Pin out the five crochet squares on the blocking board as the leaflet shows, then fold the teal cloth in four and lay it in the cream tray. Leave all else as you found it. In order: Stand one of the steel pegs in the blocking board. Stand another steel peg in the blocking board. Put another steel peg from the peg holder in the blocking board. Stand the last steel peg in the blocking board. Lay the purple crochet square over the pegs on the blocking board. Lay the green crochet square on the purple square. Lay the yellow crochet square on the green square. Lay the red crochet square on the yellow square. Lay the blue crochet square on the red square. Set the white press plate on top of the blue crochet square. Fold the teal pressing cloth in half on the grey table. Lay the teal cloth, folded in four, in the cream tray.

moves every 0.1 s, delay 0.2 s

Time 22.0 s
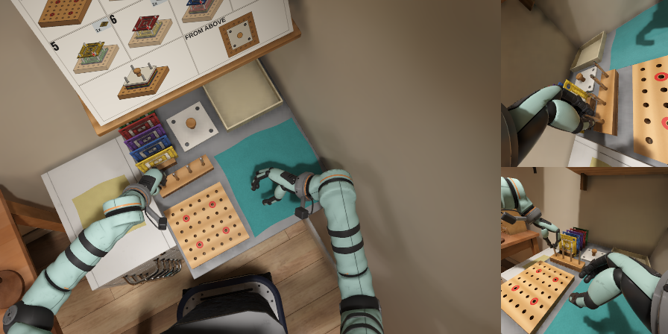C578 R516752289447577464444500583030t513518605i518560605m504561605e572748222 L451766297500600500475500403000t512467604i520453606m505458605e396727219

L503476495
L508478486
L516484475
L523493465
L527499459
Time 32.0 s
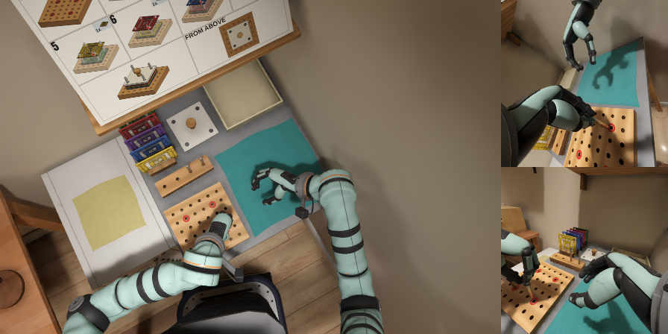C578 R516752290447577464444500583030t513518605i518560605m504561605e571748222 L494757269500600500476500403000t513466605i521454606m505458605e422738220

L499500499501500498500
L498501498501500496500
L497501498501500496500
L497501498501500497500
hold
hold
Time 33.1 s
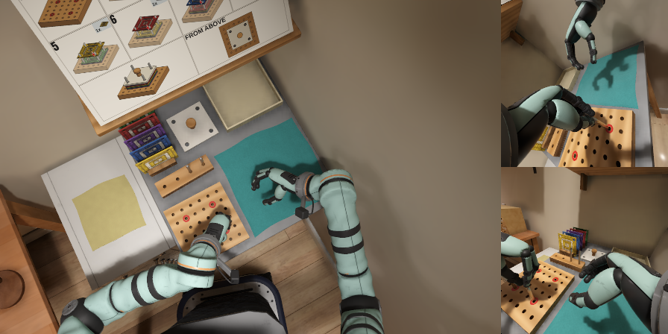C578 R516752290447577464444500583030t513518605i518560605m504561605e571748222 L493759269507600501477503403000t513466605i521454606m505458605e419739218

L500507499
L499509499
L499510499
L500510499
L500506499
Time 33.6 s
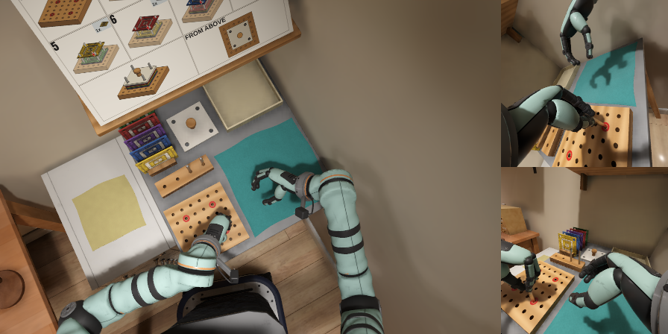C578 R516752289447577464444500583030t513518605i518560605m504561605e571748222 L493763269507600501477503403000t513466605i521454606m505458605e418739217

hold
hold
Lt500497499i499503499m500499500
Lt500502499i500498499m500495500
Lt500508500i500495499m500489501
Lt500510500i500493500m500489501
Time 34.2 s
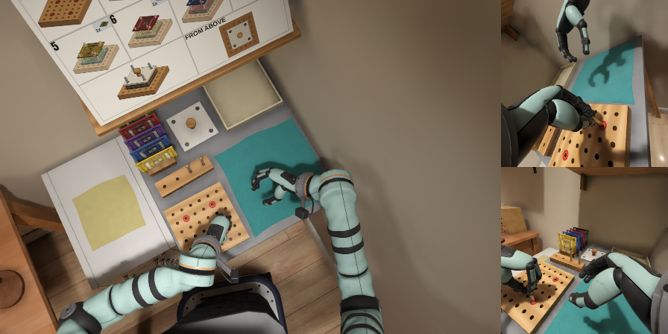C578 R516752289447577464444500583030t513518605i518560605m504561605e571748222 L493766269507600501476503403000t513466605i521454606m505458605e418740216

Li500492499m501489501
Li499495500m500495500
Li499498500
hold
L499492499m500501500e499497505
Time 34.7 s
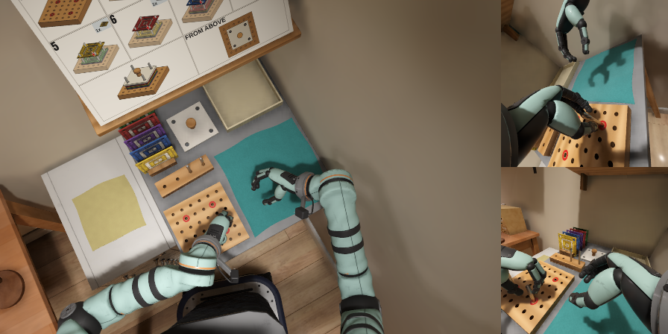C578 R516752289447577464444500583030t513518605i518560605m504561605e571748222 L493766269507600501477503403018t512475605i520445605m505445605e418740216

L499480499
L496476507
L489479519500500501500
L482487529500500502500
L477493537500500502500
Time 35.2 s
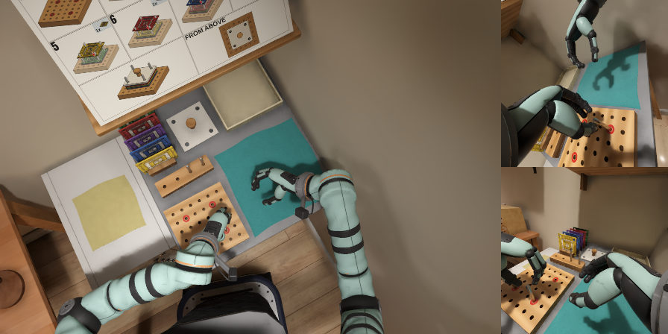C578 R516752289447577464444500583030t513518605i518560605m504561605e571748222 L492759271507600501477503403018t513476605i520445605m505445605e418738218

L475497541500500502500
L474497542500500502500
L474497541500500503500
L475498540
L477498537501499502500
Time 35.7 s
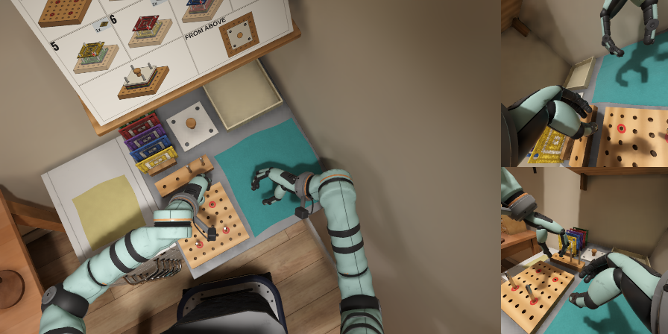C578 R516752290447577464444500583030t513518605i518560605m504561605e571748222 L479756293503600500476501403018t513476605i520445605m505445605e413730227

L482498530
L488498520501500501500
L494498507e499493505
hold
hold
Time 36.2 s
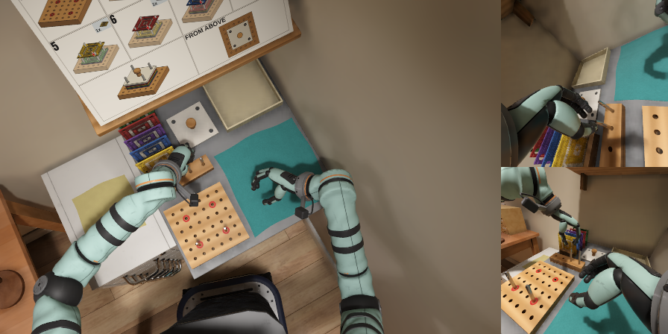C578 R516752290447577464444500583030t513518605i518560605m504561605e572748222 L469756309500600500476500403018t513476605i520445605m505446605e411722233

L500499499500500500500
hold
hold
L500508499
L500518499
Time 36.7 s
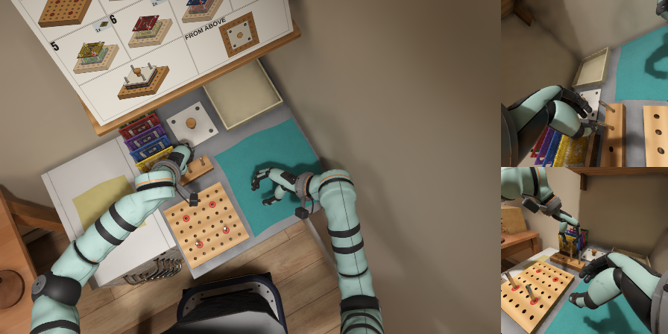C578 R516752289447577464444500583030t513518605i518560605m504561605e571748222 L469756309500600500476500403018t513476605i520445605m505446605e411721234

L500520498
L500518498
L499510499
hold
hold
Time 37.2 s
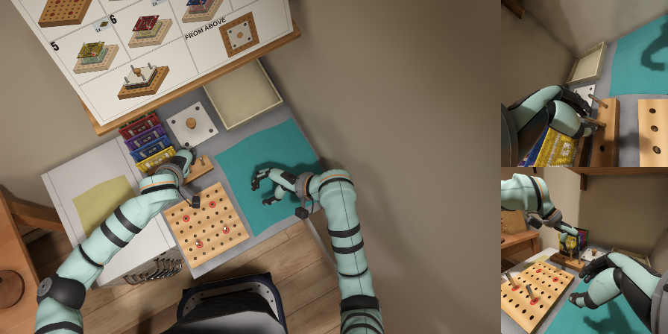C578 R516752289447577464444500583030t513518605i518560605m504561605e571748222 L469765309500600500476500403018t513476605i520445605m505446605e412724232

hold
Lt500495500i500505500m500505500
hold
Lt500495500i500506500m500505500
Lt500495500i500506500m500505500
Lt500495500i500506500m500505500
Lt500495500i500506500m500505500
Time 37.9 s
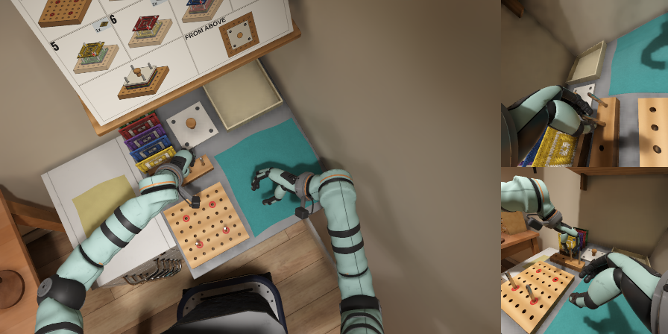C578 R516752289447577464444500583030t513518605i518560605m504561605e571748222 L469766309500600500476500403010t513472605i520449606m505450605e412724231

Lt500498500m500505500
Lt500495498i499503498m500501498
L500499499m500501498
Lt501491498i499503499m500503499
L500493499t501493498m500504499
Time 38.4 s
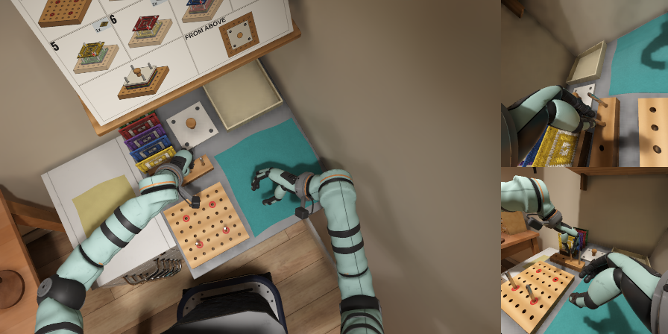C578 R516752289447577464444500583030t513518605i518560605m504561605e571748222 L469766309500600500476500403000t513469605i520456606m505455606e412724231

L500482499i499505499
L499476494
L499477485
L498484474
L497493461
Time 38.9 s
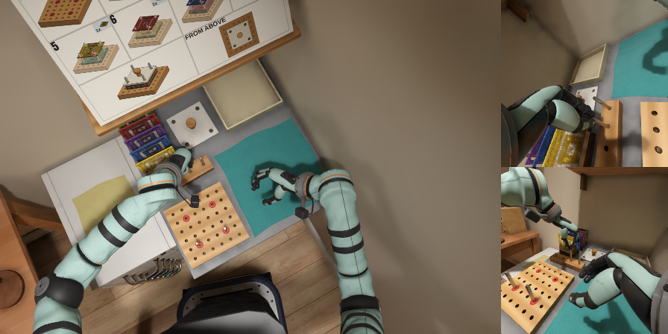C578 R516752290447577464444500583030t513518605i518560605m504561605e571748222 L469760308500600500476500403000t513467605i520456606m505455606e411723232

L497499453
L496501451
L496501455
L497500463e488507484
L499500476e492503491
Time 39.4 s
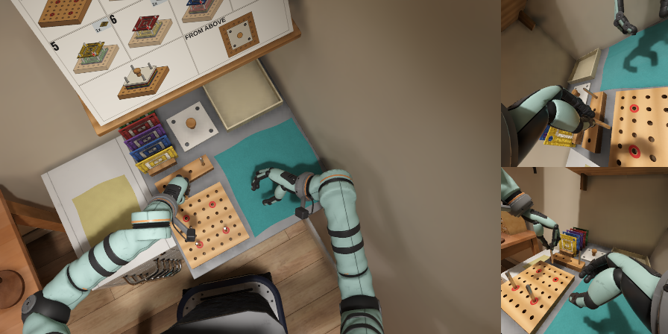C578 R516752289447577464444500583030t513518605i518560605m504561605e571748222 L468756287500600501477501403000t513467605i520456606m505455606e403729222

L499500490
L500499497
hold
hold
hold
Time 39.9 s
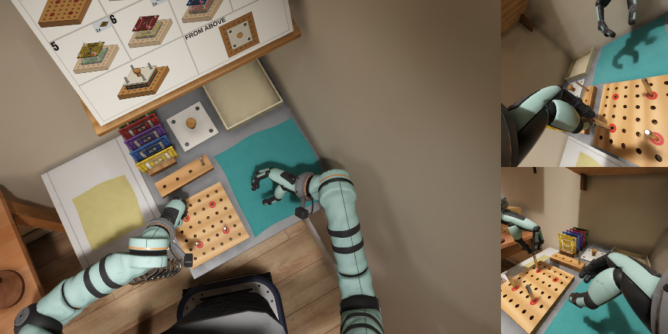C578 R516752290447577464444500583030t513518605i518560605m504561605e572748222 L467757277500600500476500403000t513467605i520456606m505455606e399731216

L499501499501500500500
L499503499502500499500
L499504499502500499500
L500504499502500499500
L500503499
L500503499
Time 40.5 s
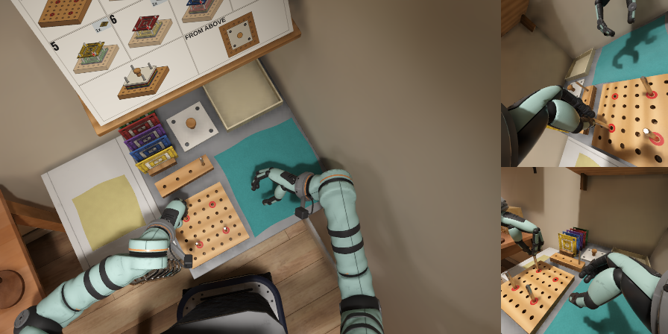C578 R516752289447577464444500583030t513518605i518560605m504561605e572748222 L467758277501600502476502403000t513467605i520456606m505455606e399732215

L500504499
L500505499
L499506499
L500508499
L500509499
